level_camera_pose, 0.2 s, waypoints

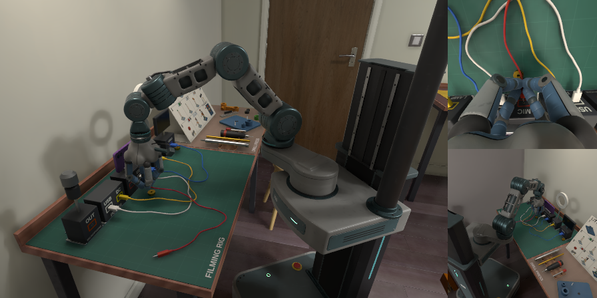R -253 505 743, -4 100 1, -89 -3 -46, 5, tips 0 -10 156, 11 0 156, 0 14 158, -16 0 158. Base. Camera 1361, 0 46 89, 100 0 0
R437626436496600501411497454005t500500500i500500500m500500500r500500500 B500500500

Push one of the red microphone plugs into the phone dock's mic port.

R435626436496600501411497454000t500503499i495500497m500491495r509500495
